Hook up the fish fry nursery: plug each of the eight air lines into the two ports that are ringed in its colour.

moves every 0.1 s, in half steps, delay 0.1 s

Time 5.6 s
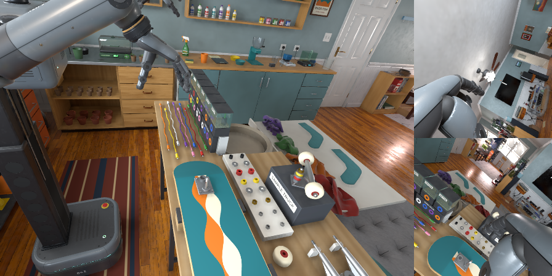C534 R476556392500600500594500534096t517487622i529606623m506607625r482607621e390549337 L475518537585553507451571551071t517513622i529395624m506456575r487459566e348539584

L480480414539552459500
L469482400554556452500
L459490390563558447500e525488496
L448504383571560441500
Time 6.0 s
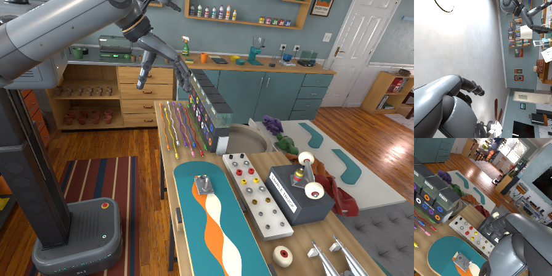C534 R476556392500600500594500534096t517487622i529606623m506607625r482607621e390549337 L471513520595529487492561579071t517513622i529395624m506456575r487459566e349539584

L436524377580564434500
L419536373592568422500
L411544374597570410500
L410550383597570403500
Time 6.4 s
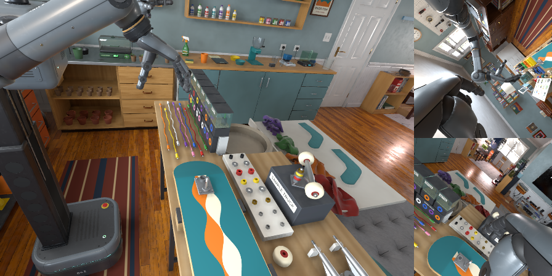C534 R476556392500600500594500534096t517487622i529606623m506607625r482607621e391549337 L454516489583496445554484583071t517513622i529395624m506456575r487459566e356537582

L416560401594570403500
L428568425592572407500e547448473
L441574452588574415500e542440469
L455576475586572424500
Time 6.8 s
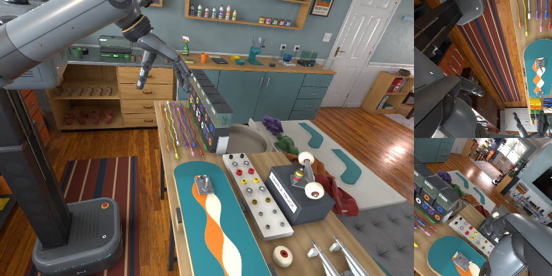C534 R476556392500600500594500534096t517487622i529606623m506607625r482607621e391549337 L435530468538503408538409513071t517513622i529395624m506456575r487459566e366529578

L469572496585568433500
R500502500 L483564514582564440500
L496554527580560449500
L506540533576552458500
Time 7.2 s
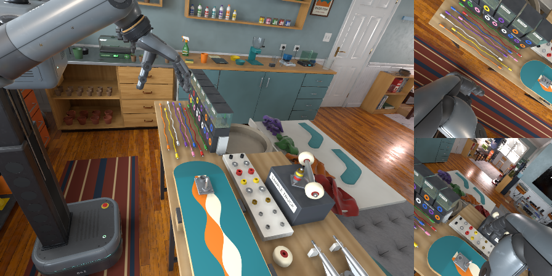C534 R476556392500600500594500534096t517487622i529606623m506607625r482607621e390549337 L427546469502551414479416450071t517513622i529395624m506456575r487459566e374519571

L514526540571546464500
L516516543568538469500
L518506542561532474500
L517498538555526479500
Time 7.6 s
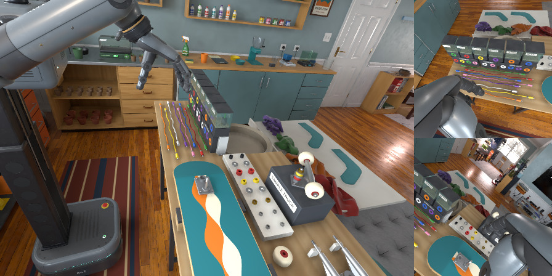C534 R476556392500600500594500534096t517487622i529606623m506607625r482607621e390549337 L430553479498587452441460430071t517513622i529395624m506456575r487459566e377511565

L516492533549520484500
L514490527541516488500
L512490521531512491500
L508492517522508493500
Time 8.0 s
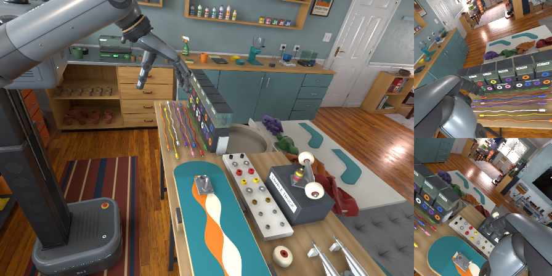C534 R476556392500600500594500534096t517487622i529606623m506607625r482607621e390549337 L434551487503599484428491432071t517513622i529395624m506456575r487459566e378504560

L504494512515504496500
L502498506508502497500
hold
L500502500500500500500
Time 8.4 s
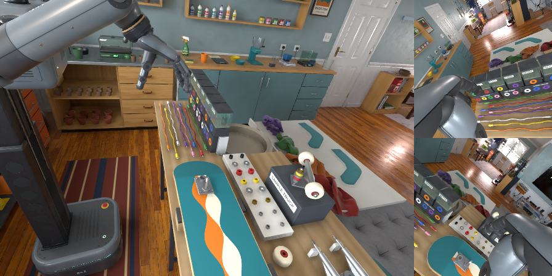C534 R476556392500600500594500534096t517487622i529606623m506607625r482607621e390549337 L435550490506600493425500434071t517513622i529395624m506456575r487459566e378502558

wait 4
L500504500
hold
L498504501
hold
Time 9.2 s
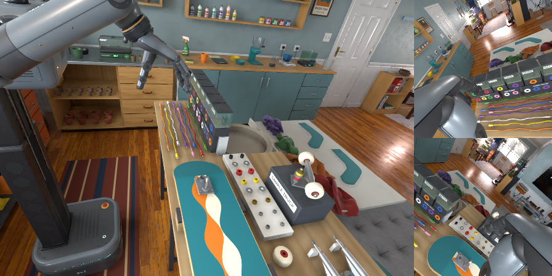C534 R476556392500600500594500534096t517487622i529606623m506607625r482607621e390549337 L435550490506600493425500434071t517513622i529395624m506456575r487459566e378502558

hold
L500502500
B500500496
B500500488
B500500477
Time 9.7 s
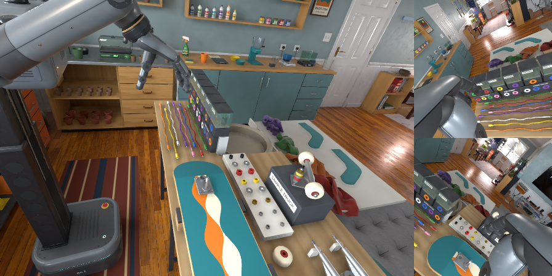C534 R475556391500600500594500533096t517487622i529606623m506607625r482607621e390549337 L436550489506600493425500434071t517513622i529395624m506456575r487459566e378502558

L500502497 B500500467
B500500459
B500500452
R498502497 B500500445
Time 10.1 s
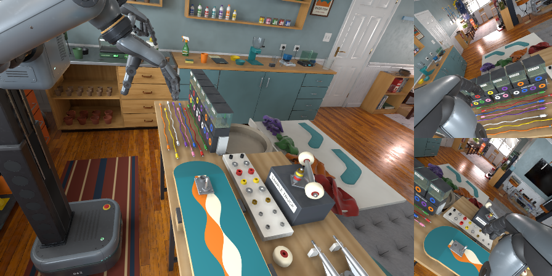C534 R470556380500600500597500525096t517487622i529606623m506607625r482607621e380549332 L438550481505600492419500441071t517513622i529395624m506456575r487459566e388502554

L499502498 B500500439
R497502500 B500500433
B500500428
B500500423
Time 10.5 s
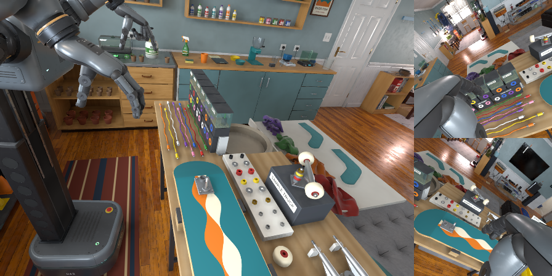C534 R451556353500600500600500504096t517487622i529606623m506607625r482607621e357549326 L442550458504600491409500459071t517513622i529395624m506456575r487459566e405502543

B500500420
B500500418
B500500418
B500500419
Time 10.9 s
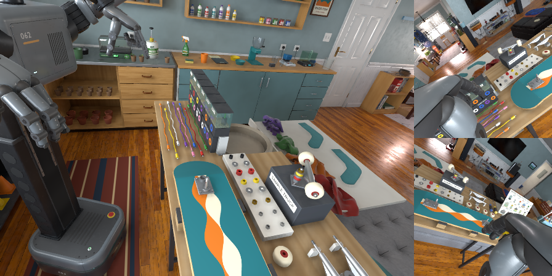C534 R424556328500600500598500480096t517487622i529606623m506607625r482607621e326549325 L440550432501600491402500482071t517513622i529395624m506456575r487459566e424502524

B500500420
B500500423
B500500426
B500500432
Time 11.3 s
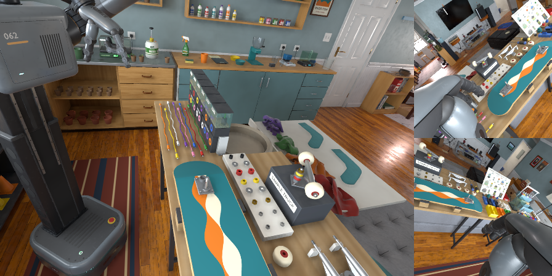C534 R391556311500600500591500458096t517487622i529606623m506607625r482607621e295549331 L432550408499600491400500506071t517513622i529395624m506456575r487459566e439502500

B500500437
B500500444
B500500451
B500500460
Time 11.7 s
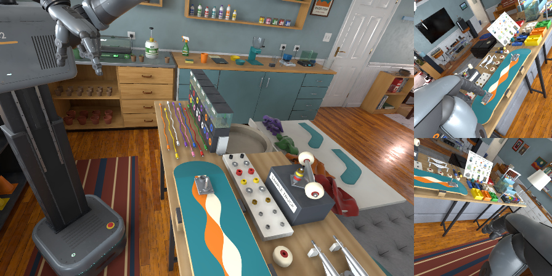C534 R367556304500600500582500443096t517487622i529606623m506607625r482607621e272549341 L423550393498600491403500522071t517513622i529395624m506456575r487459566e446502479

B500500469
R504502502 B500500477
L502502503 B500500486
B501500495
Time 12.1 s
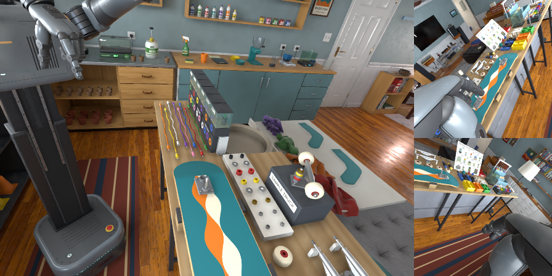C534 R351556301500600500576500435096t517487622i529606623m506607625r482607621e261549348 L416550384497600491405500533071t517513622i529395624m506456575r487459566e448502468

L502502503 B510500500
R503502500 B525500501
B539500501
B548500500
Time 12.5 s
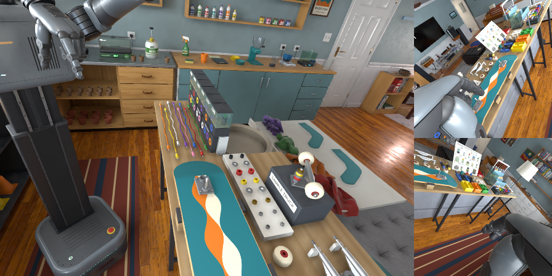C534 R354555298501600500575499434096t517487622i529606623m506607625r482607621e264549346 L419549381497600491406501533071t517513622i529395624m506456575r487459566e452502464

B551500500
B547500500
B538500500
B524500500
